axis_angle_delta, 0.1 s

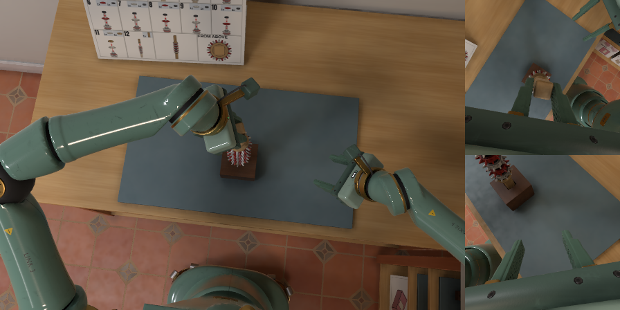R 473 -196 169, 27 51 -82, 89 -45 2, 59. L 499 14 331, 13 -35 -93, -93 -36 1, 27. Base. Camera 274 -21 1125, 21 5 -98, 13 -99 -2

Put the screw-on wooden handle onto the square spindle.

right position: 0.0 0.0 0.0
left position: -0.1 0.0 0.0; rotation: 0.57 0.59 0.57 0.5; gripper: 4.2
